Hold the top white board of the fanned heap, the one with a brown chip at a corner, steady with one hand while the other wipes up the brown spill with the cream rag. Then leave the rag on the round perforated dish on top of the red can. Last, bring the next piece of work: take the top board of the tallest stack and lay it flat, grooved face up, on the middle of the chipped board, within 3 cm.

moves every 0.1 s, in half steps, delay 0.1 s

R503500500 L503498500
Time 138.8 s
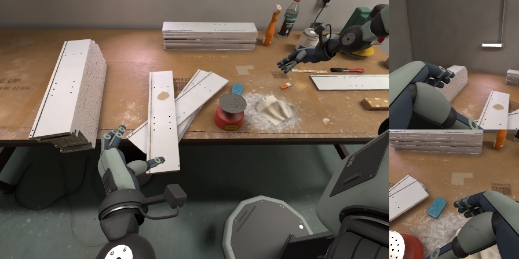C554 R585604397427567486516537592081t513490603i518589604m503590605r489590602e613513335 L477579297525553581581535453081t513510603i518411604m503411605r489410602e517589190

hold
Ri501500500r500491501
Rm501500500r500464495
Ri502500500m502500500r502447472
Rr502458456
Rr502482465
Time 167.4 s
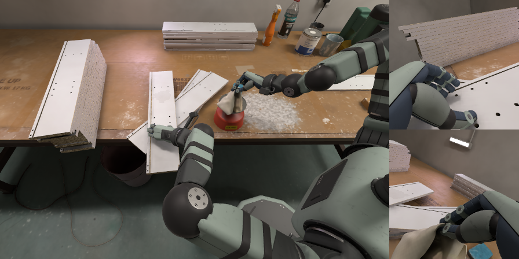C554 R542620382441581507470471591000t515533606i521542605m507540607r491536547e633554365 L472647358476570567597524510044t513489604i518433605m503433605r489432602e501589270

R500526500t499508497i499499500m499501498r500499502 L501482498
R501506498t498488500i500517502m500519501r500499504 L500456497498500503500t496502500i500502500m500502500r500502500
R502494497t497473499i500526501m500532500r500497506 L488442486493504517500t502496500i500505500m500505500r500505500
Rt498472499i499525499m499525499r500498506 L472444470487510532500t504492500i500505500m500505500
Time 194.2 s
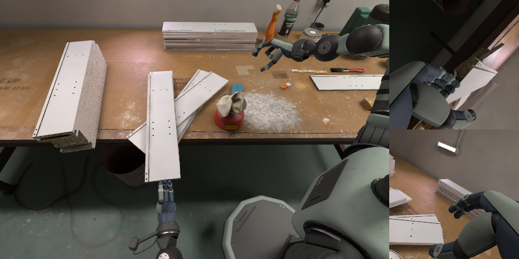C554 R561597398441581507470471591054t512506605i520572605m506573606r491533556e661570378 L479643301488453588507412454040t513487604i517435605m503435605r490434602e521622187

L497498532i501498501
L499498526
L501498513i500498500
L504496491
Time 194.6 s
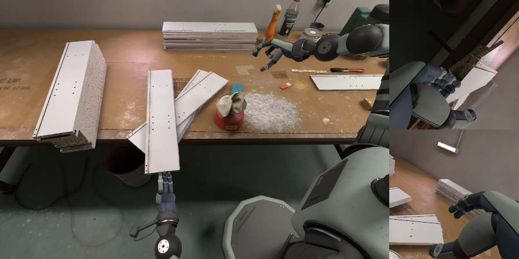C554 R561598398441581507470471591054t512506605i520572605m506573606r491533556e662570378 L478643307488453588507412454040t513487604i518435606m503434606r490434602e515619192

L507494466m500500499
L509490450
L510490445i500501500
L510490448
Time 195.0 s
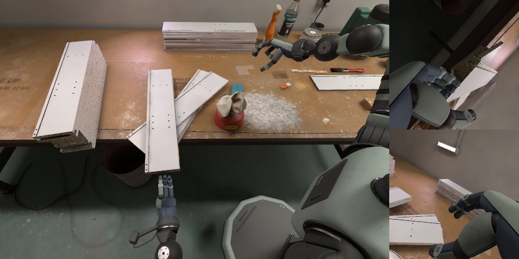C554 R561598398441581506470471591054t512506605i520572605m506573606r491533556e662570378 L478642303488453588507412454041t513487604i518433606m503434605r490434602e520622187

L510492448
L508494459
hold
hold
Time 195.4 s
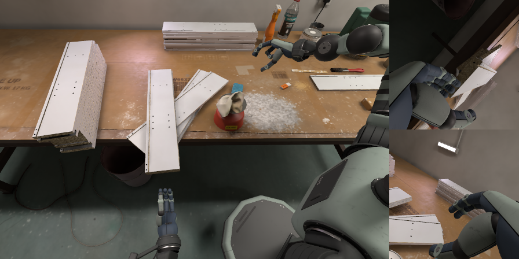C554 R561597398441581506470471591054t512506605i520572605m506573606r491533556e662570378 L480641291488453588507412454040t513487604i518434606m503434605r490434602e531625181

L502498501
hold
hold
hold
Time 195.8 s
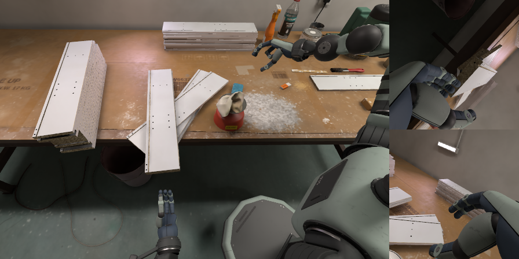C554 R561598398441581506470471591054t512506605i520572605m506573606r491533556e661570378 L480640290488453588507412454040t513487604i518434606m503434605r490434602e531625181

hold
hold
hold
hold
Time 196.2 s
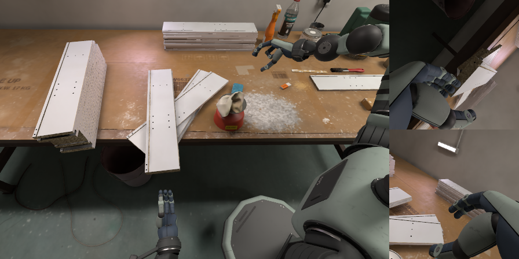C554 R561598398441581506470471591054t512506605i520572605m506573606r491533556e661570378 L480640290488453588507412454040t513487604i518434606m503434605r490434602e531625181

hold
hold
hold
hold
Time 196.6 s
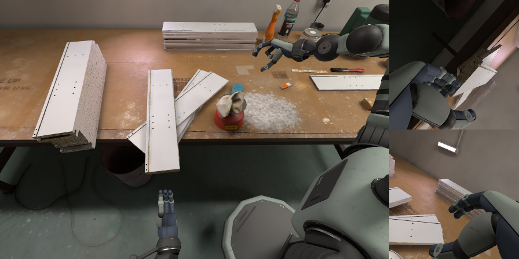C554 R561597398441581507470471591054t512506605i520572605m506573606r491533556e661570378 L480640290488453588507412454040t513487604i518434606m503434605r490434602e531625181

hold
hold
hold
hold
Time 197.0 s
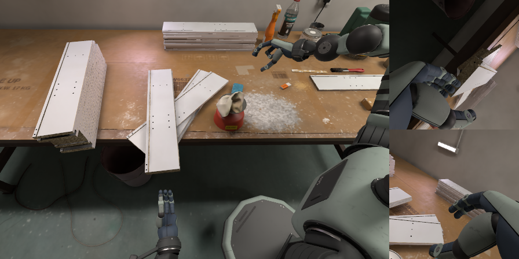C554 R561597398441581506470471591054t512506605i520572605m506573606r491533556e661570378 L480640290488453588507412454040t513487604i518434606m503434605r490434602e531625181

done
